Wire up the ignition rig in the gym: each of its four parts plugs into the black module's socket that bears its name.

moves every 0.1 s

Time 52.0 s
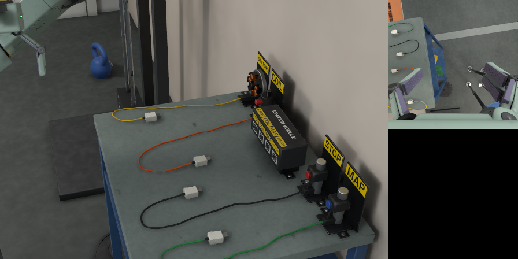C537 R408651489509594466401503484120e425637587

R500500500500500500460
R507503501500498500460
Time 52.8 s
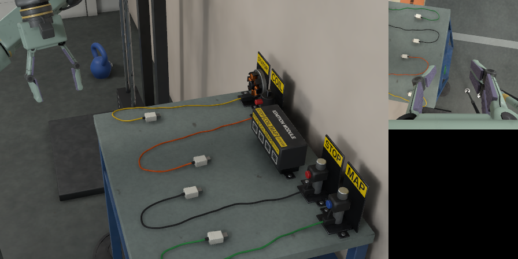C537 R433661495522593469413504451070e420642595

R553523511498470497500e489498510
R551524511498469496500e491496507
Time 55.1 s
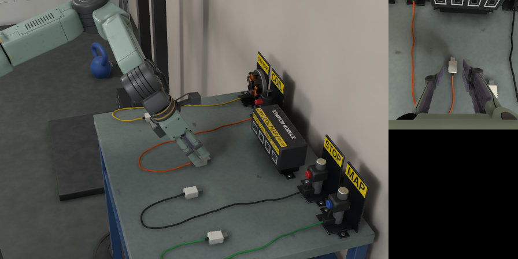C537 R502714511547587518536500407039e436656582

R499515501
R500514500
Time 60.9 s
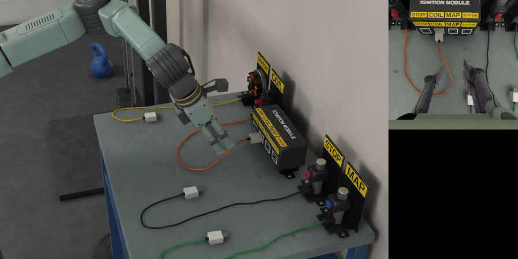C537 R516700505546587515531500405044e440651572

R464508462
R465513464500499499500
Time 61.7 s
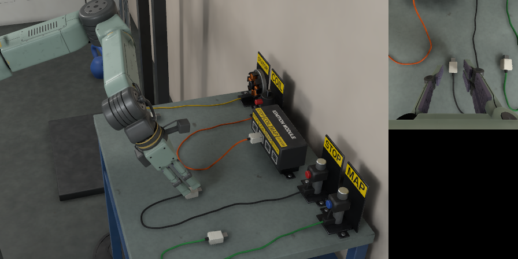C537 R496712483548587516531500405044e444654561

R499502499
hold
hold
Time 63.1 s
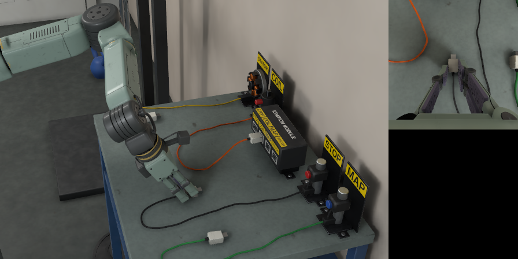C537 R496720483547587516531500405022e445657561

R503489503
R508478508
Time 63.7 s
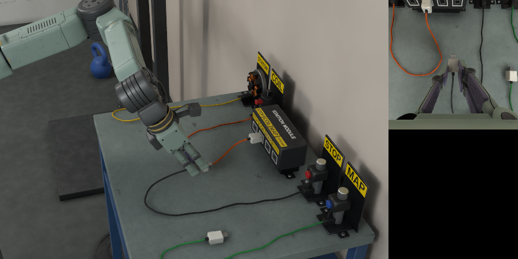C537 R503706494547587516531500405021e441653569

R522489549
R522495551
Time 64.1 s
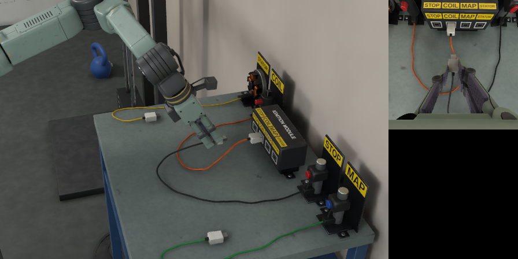C537 R512703515547587516531500405021e435653582

R529510541
R531512534
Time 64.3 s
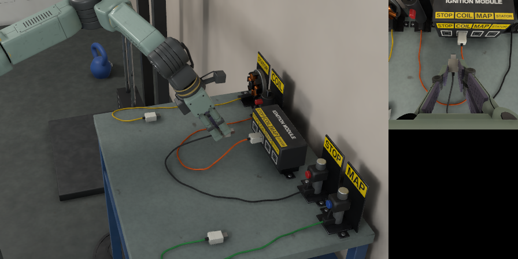C537 R518705524547587516531500405021e434655585

R527510522
R521508513
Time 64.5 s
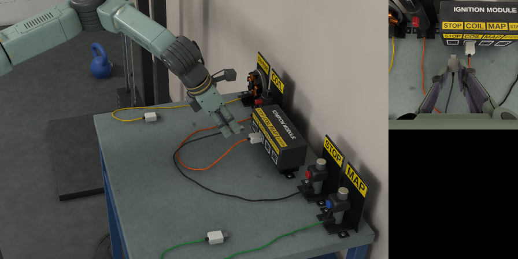C537 R524708529547587516531500405021e434657586

R513504505
R507502502
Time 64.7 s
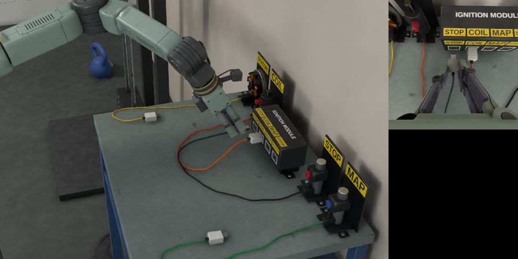C537 R527709531547587516531500405021e435658585

R503500500
hold
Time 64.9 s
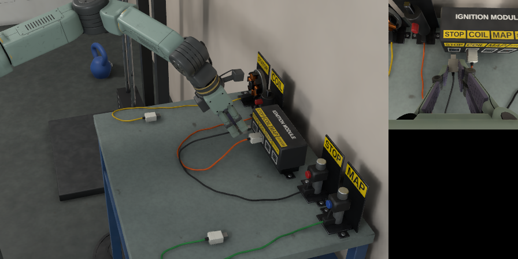C537 R527709531547587516531500405021e435658585

hold
R500500500
hold
R503500501500501501500
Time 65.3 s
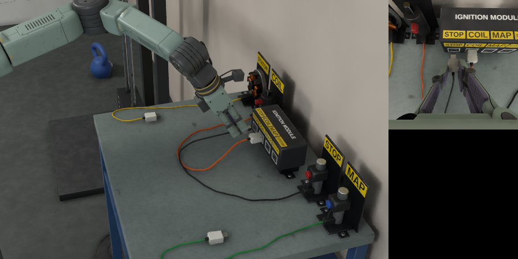C537 R527709531547587516531500405021e435658585

R507500501499501502500
R509500501
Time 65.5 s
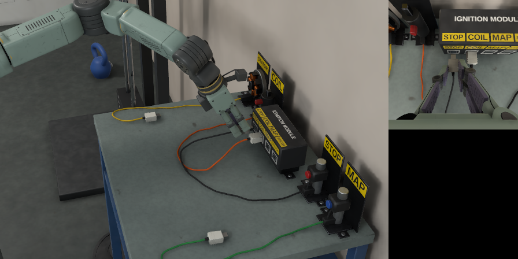C537 R529709531546588515530500405021e435659584

R508500502
R509500503501500499500
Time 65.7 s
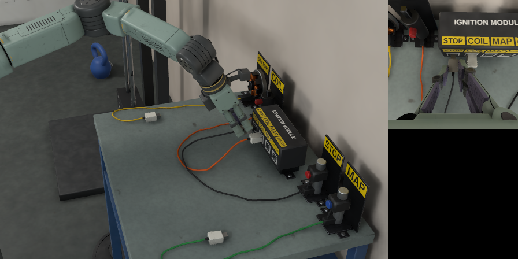C537 R531709532546588515530500405021e436659584

R510501503501500498500
R511501503
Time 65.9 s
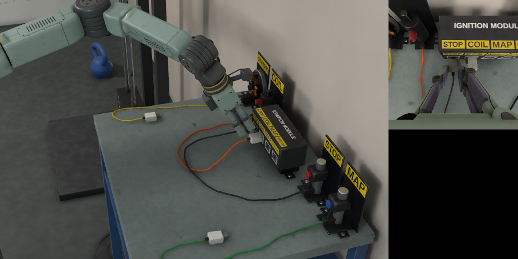C537 R532709532546587515531501405021e437659583

R510502503500500498500
R511502504
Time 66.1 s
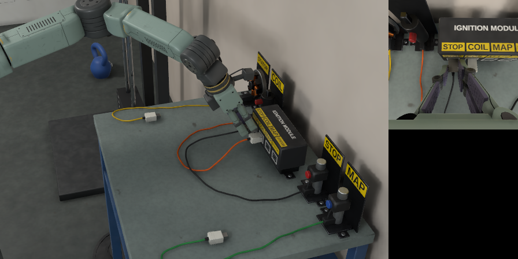C537 R533709532546587515531500405021e437659582

R510502503
hold
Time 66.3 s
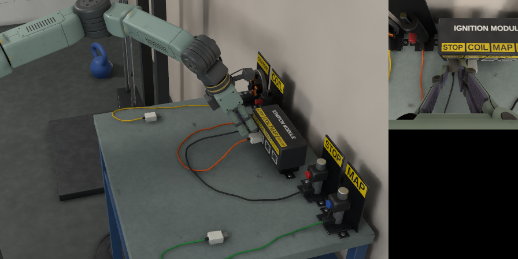C537 R533709532546588515530501405021e437660582

hold
R504501501500500498500
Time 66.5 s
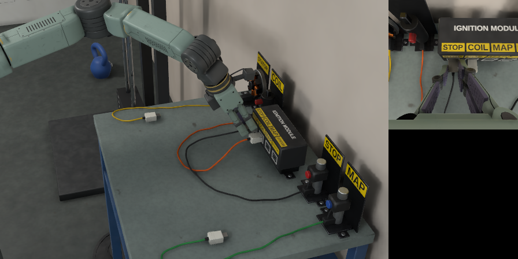C537 R533709532546588515530501405021e437660582

R499500500500500500500
R498499500
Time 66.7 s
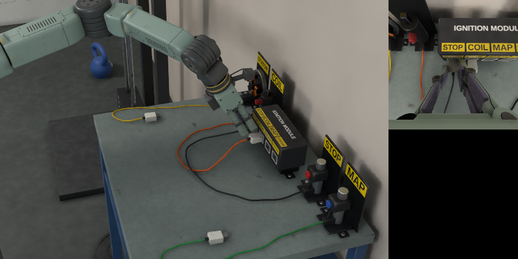C537 R533709532546588515530501405021e437659582

hold
hold
R499499500500500500510
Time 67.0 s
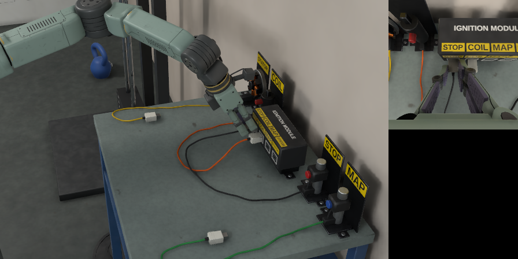C537 R533709532546588515530501405021e437659582

R500500500
hold
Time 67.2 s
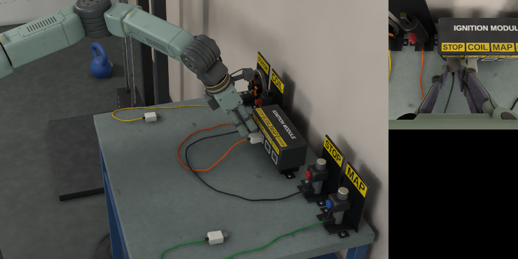C537 R533709532546587515530500405025e437659582

hold
R500500500
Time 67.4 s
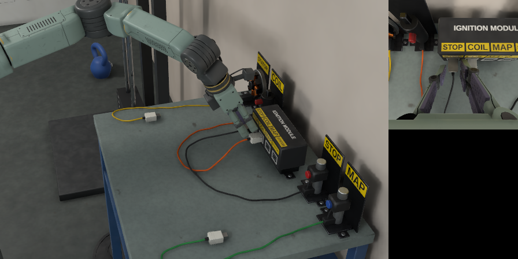C537 R533709532546588515530501405031e437659582

hold
hold
hold
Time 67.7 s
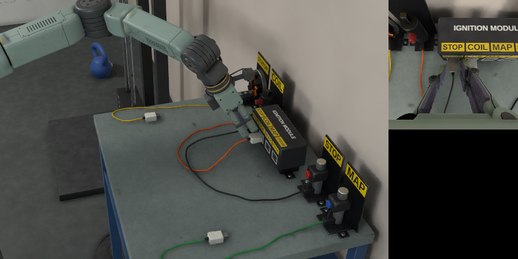C537 R533709532546588515530501405031e437659582

R492492501
R481484503500500500513
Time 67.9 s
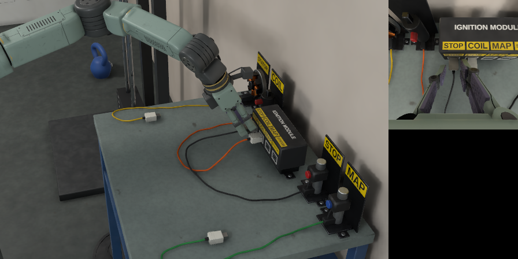C537 R531707532546588515530501405031e436659583

R468479508
R459482513
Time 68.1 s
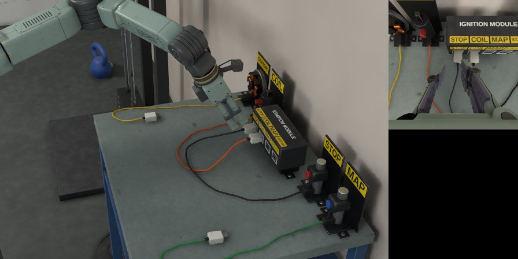C537 R524703534546587515530501405038e433656587

R452487518499501501500
R450492521
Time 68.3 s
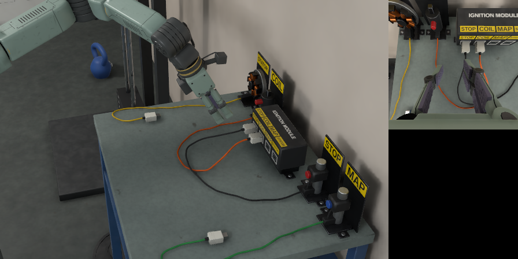C537 R514700538547587514529500404044e427653594

R449497523
R449500523500501502500
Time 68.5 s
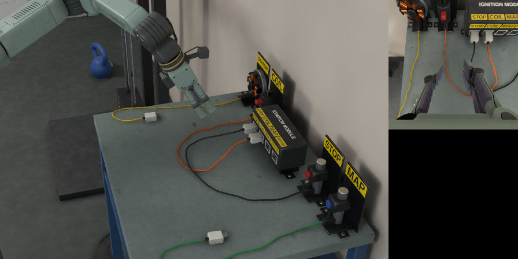C537 R504700542546587514529500404044e420652601

R449503524500502502500
R450506524
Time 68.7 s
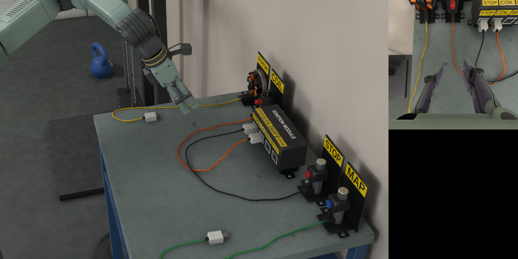C537 R493700547546588513527500404044e411652608

R451510524500501501500
R451514524500501502500
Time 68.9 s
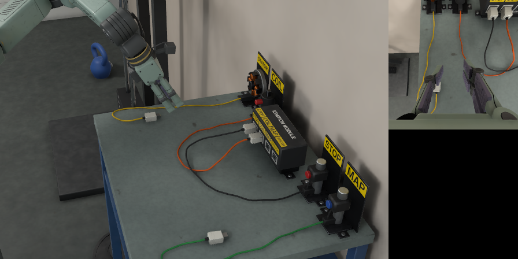C537 R483702552546588513527500404044e403652614

R455518522
R460521519500501501500
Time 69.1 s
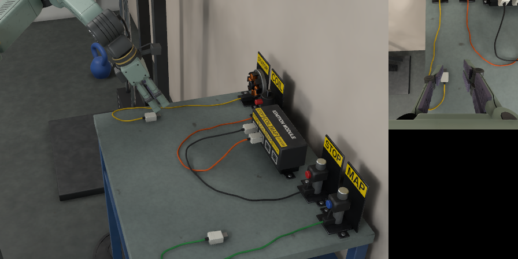C537 R476705555546588512526500404044e394654619

R471520514e471515515
R481517509
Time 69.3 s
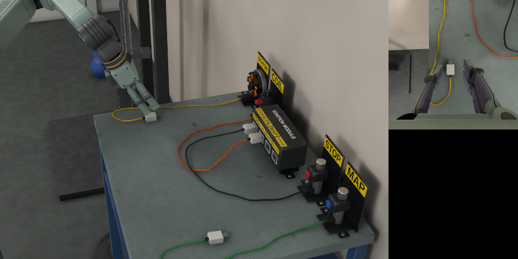C537 R469710558546588512526500403044e387657622

R491511505
R496507502
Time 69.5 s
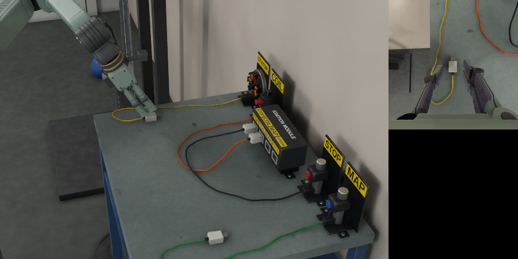C537 R467712559546588512526500403044e385659623

hold
hold
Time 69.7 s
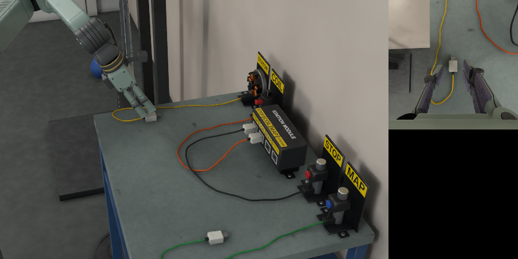C537 R467713559545588512526500403044e384659624

R500500500
hold
R500500500500500500493
R500504500
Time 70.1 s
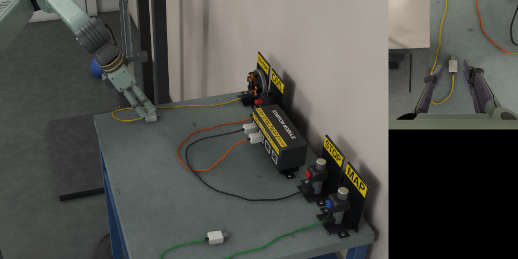C537 R467713559545588512526500403044e384659623

R500508500
R500512501500501500500
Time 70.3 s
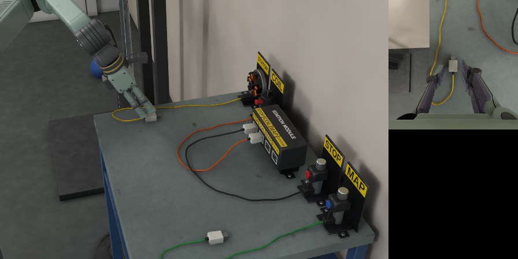C537 R467714559545588512526500403037e385660624

R500513501
R500512501
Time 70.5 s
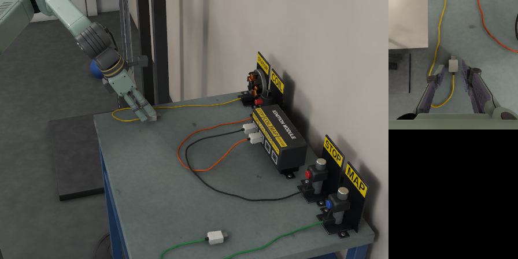C537 R467717560545588512525500403037e384662624

R500509500500500500463
R500506499
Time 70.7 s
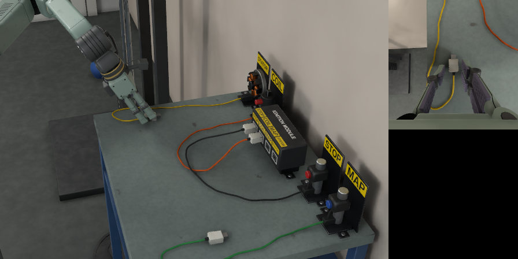C537 R467719560545588512525500403034e385663624

hold
R500501500
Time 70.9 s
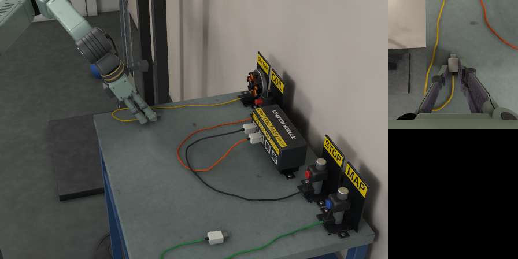C537 R467720559545588512525500403022e385663624

hold
hold
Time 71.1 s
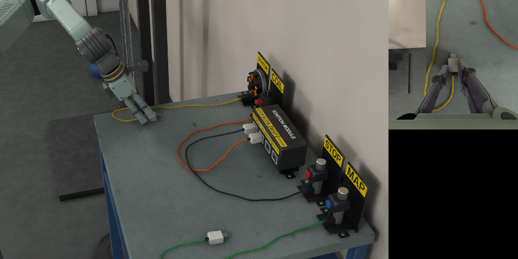C537 R467720559545588512525500403022e385663624

R505489498
R511478495
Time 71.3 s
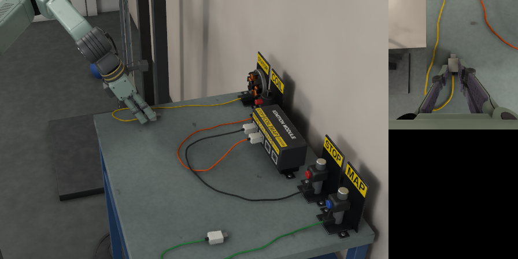C537 R468718559545588512525500403021e385662624

R520470486
R528469477
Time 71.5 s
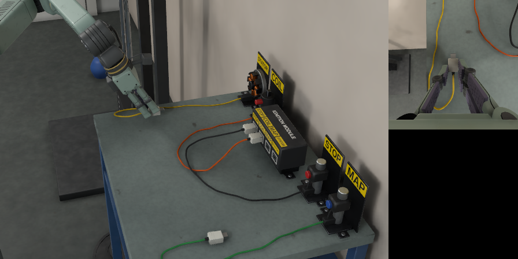C537 R470714558545588512525500403021e389659622

R534472468500499500500
R535479464
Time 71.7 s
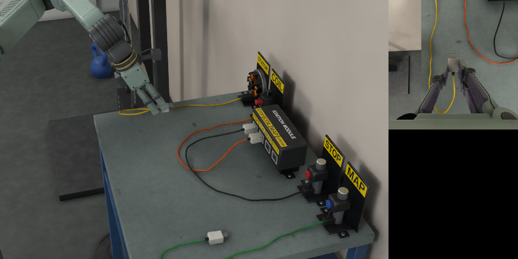C537 R478706551545589512525500403021e398655617

R537483460500499500500
R536488460500499499500
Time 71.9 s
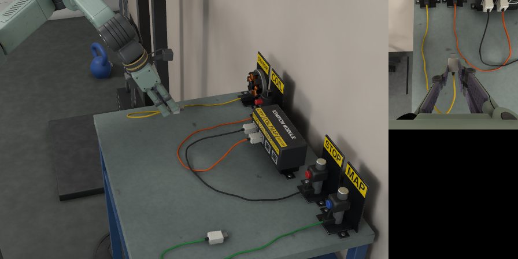C537 R486703543544589512526501403021e408652611

R537491458500498499500
R536495457
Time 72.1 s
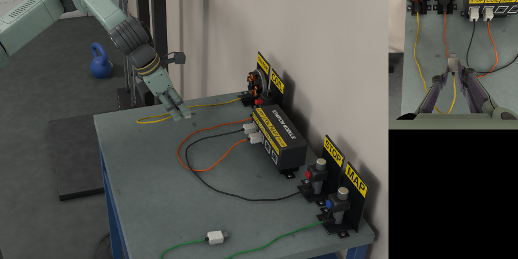C537 R493701535544589513527501404021e417651603

R537497456499499499500
R537500457499499499500
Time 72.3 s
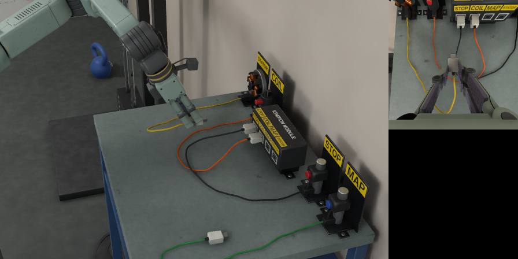C537 R501700526544589513528500404021e426650594

R538502458500498499500
R538505459
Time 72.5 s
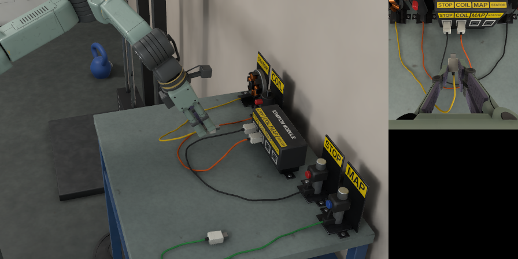C537 R509700518544589514530500404021e433650585

R540508460500499499500
R541511463
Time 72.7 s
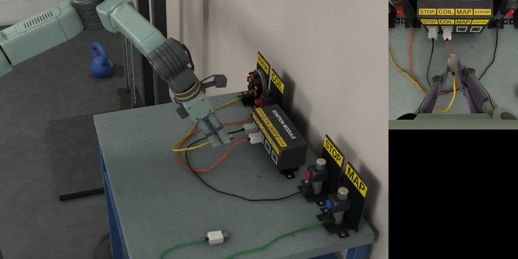C537 R517702509544589514530500405021e439652574

R541514472
R541516479
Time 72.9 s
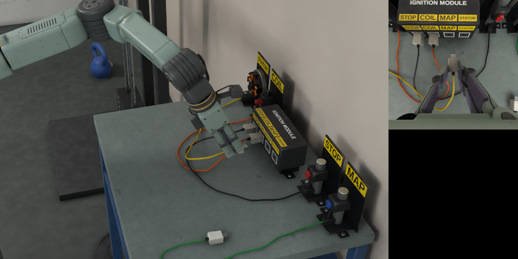C537 R525704503544589514531500405021e443654565

R534514490
R525511498
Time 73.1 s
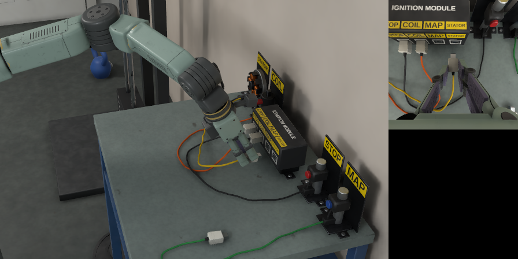C537 R532707500544589514531500405021e446657558

R516507503
R508504503
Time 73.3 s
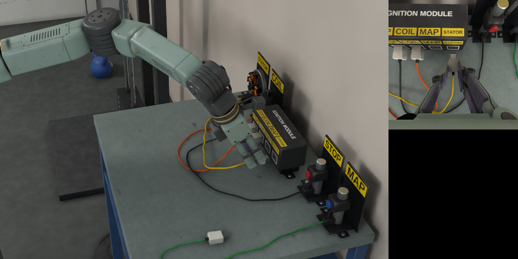C537 R536709500544589514531500405021e446659556

R503502502
hold
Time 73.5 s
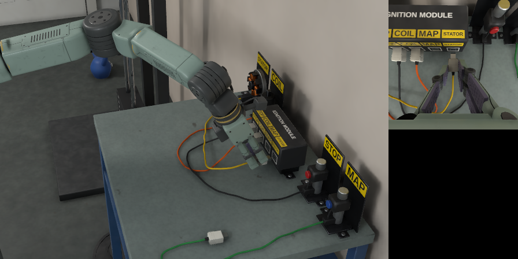C537 R537709500545588514530500405021e447659556

hold
hold
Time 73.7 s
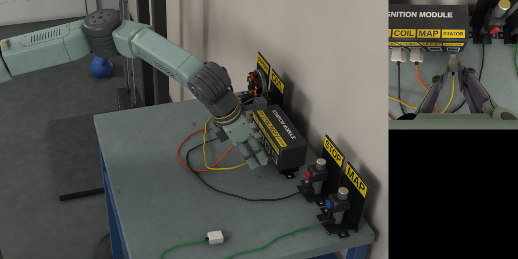C537 R537709500545588514530500405021e447659556

R503500501
R506500502
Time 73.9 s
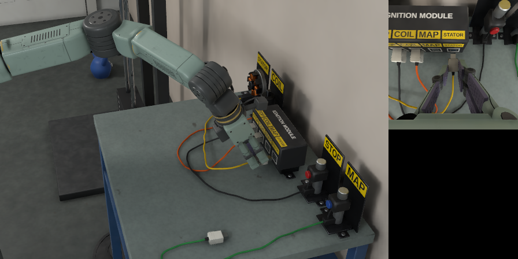C537 R538709501545588514530500405021e447659556

R507500502501500500500
R508500502
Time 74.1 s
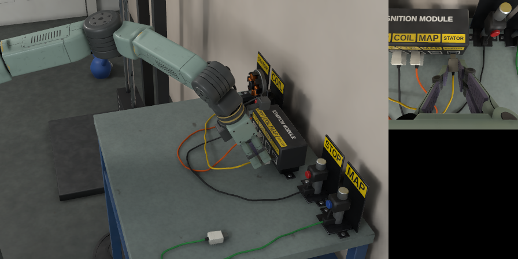C537 R539709501544588515530500405021e447659555

R509500502501500499500
R510501503500500498500
